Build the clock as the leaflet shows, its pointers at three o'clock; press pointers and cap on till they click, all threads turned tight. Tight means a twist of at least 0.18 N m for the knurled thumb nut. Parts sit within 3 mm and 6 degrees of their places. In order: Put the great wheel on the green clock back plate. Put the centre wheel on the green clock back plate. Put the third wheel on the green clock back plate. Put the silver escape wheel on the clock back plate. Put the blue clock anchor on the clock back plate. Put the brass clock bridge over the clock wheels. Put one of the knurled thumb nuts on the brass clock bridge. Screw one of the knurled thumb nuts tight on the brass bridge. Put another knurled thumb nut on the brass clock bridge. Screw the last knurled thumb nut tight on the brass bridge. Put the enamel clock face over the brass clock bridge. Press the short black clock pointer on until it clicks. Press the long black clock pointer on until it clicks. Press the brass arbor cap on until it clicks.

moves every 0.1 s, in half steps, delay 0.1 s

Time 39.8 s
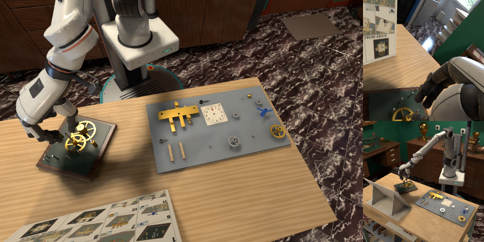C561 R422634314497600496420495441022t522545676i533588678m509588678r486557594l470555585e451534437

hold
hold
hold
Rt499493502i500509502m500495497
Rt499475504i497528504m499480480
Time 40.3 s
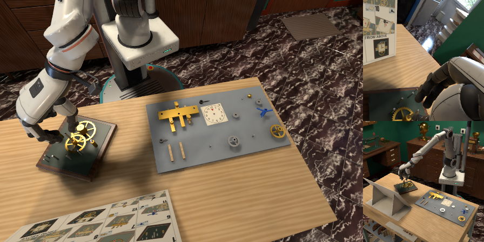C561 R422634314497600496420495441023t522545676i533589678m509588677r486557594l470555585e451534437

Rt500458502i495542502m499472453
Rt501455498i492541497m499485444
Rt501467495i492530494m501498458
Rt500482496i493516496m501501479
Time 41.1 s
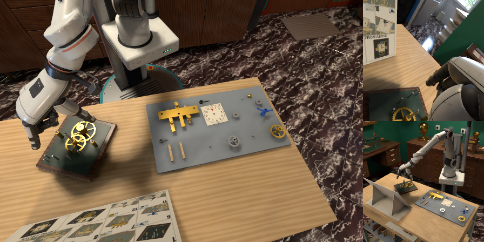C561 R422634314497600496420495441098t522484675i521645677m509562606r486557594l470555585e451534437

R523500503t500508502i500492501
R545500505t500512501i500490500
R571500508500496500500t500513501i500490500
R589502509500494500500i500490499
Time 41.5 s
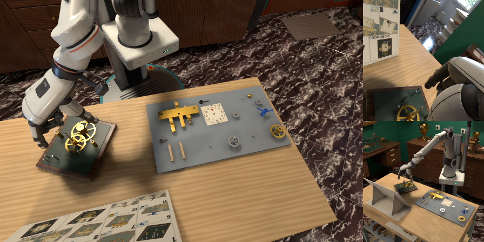C561 R429634314497600495420495441083t522494677i521634678m509562606r486557594l470555585e452534438

R598502509500492500500t500503498i500489500
R601504509501490499500t500503498i500489500
R603504509501486499500t500509500i500488500
R602504507501484499500t500512500i500489495
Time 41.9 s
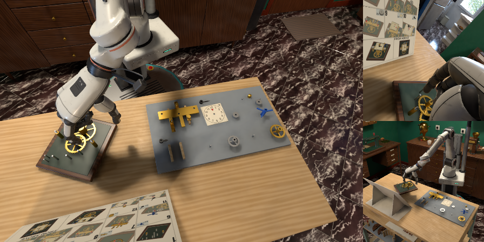C561 R450635316496600495424494435067t522503677i521620678m509562605r486557594l470555585e456534439

R603504509501484496500t499511500i500488487
R603506509501484496500t500510500i502488480
R601506509501482499500t500509497i502490485
R601504509501482499500t500510491i501497493
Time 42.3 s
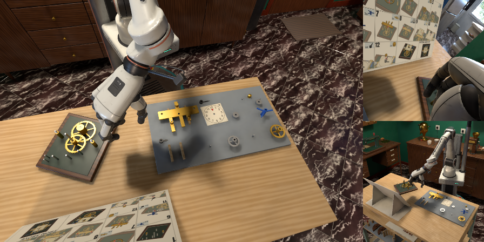C561 R472636318497600495432494427043t521517677i523601660m509562605r486557594l470555585e460534438

R601504509501480499500t501511482i501498498
R601504509500480497500t501509482i500498500
R602506507500480497500t501509489i500499500
R602506507501478499500t499500503i500496499m500500499r500500499l500500499
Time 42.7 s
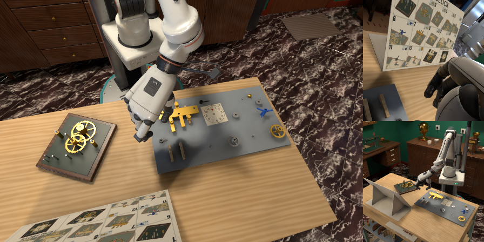C561 R494637320497600495443494418027t523532657i524598656m509562605r486557594l470555585e465535436

R603504509501476499500t499497502i500499500m500501500r499500500l500500501
R602506510501478496500t501501497m500500501l500500501
R601504509501478496500t502504495m500500501
R599506507500476497500t501504497
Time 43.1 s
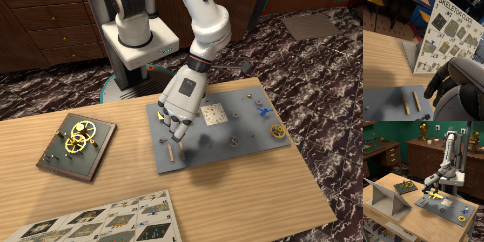C561 R519639322498600495459495409024t524534656i524597656m509562606r485557594l470555585e471537434

R599506507500476497500r501500500
R599506507500476497500
R602504507501474499500t500501500
R601504509501474499500
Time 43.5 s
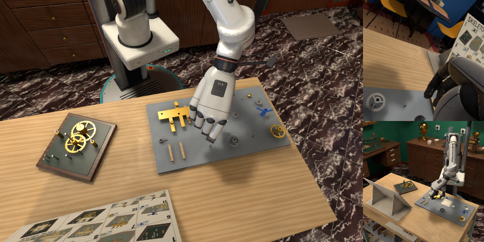C561 R542641324499600496477496403022t524536655i524597657m509562606r486557594l470555585e479541430

R598506509500476497500
R598506509499476496500
R601506509499474499500
R599506507499472499500
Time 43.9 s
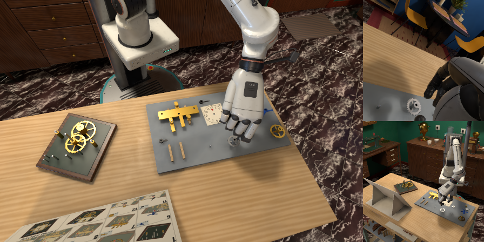C561 R563642326499600496495496400022t524536655i524597657m509562606r486557594l470555585e488545427

R599508507500472497500
R595508506500474497500
R585508505500478497500
R574506505500480497500
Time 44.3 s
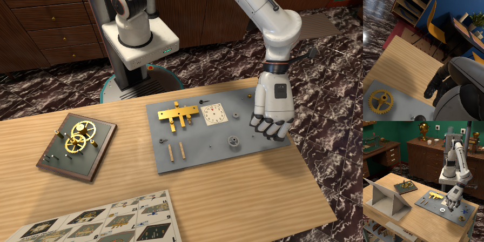C561 R585645328499600496514496401022t524536655i524597657m509562606r486557594l470555585e497552424

R555506504500484497500
R540506502499488496500
R517502500499492496500
hold
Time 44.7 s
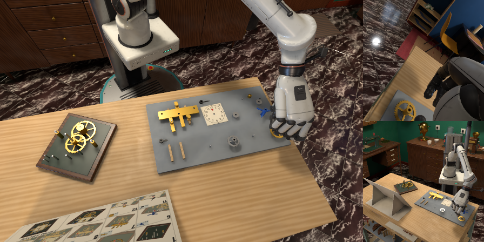C561 R594646329500600496523496403022t524536655i524597657m509562606r486557594l470555585e501556422

R496496499
hold
hold
hold
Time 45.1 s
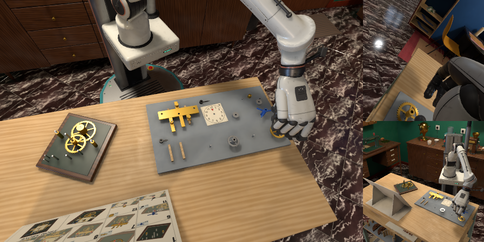C561 R594646329501600496523496403022t524536655i524597657m509562606r486557594l470555585e501556422

R496496499
R494496497
hold
hold
hold
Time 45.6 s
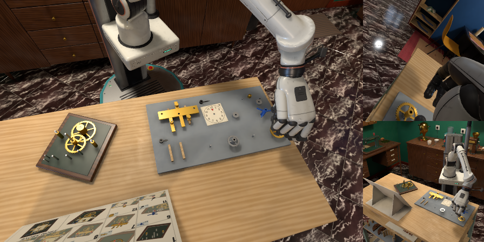C561 R594646328501600496523496403022t524536655i524597657m509562606r486557594l470555585e500556422

R499500501
R500504503501500501500
R501506504
R503506503503500500500
R503508503503500500500
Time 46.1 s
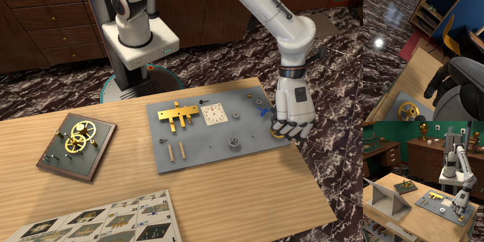C561 R595648329501600497523497403022t524536655i524597657m509562606r486557594l470555585e501557422

R500510503503500500500
R500510503503500500500
R500508503
R501508501503500500500
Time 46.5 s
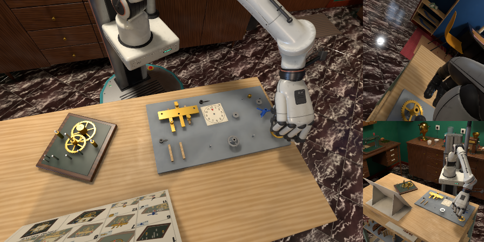C561 R595650330500600499523499403022t524536655i524597657m509562606r486557594l470555585e502558421

R500508500
R497508500
R496510501
R499510501
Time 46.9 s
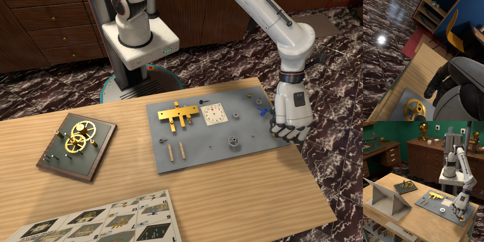C561 R595653330500600500523500403022t524536655i524597657m509562606r486557594l470555585e503559420

R499508499
R497508500
R497508500
R499510501
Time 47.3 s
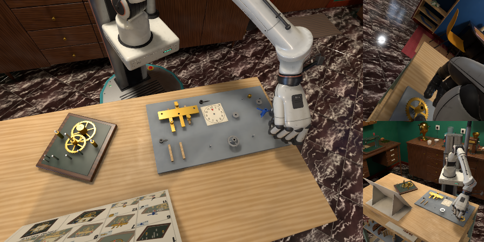C561 R595655330500600500523500403022t524536655i524597657m509562606r486557594l470555585e503560420

R499508501
R497506500
R497502500
R497502500
